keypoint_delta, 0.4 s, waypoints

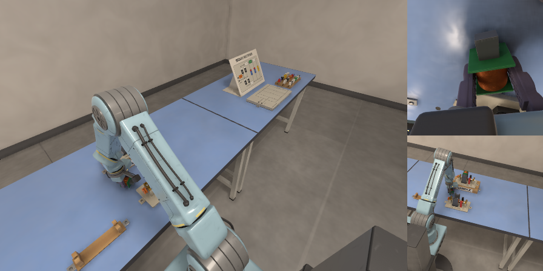R -354 673 459, 0 100 0, 12 0 99, 36. Base. Camera 1458, 0 65 76, 100 0 0

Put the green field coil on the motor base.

R500491500501499510499499491 B500500500
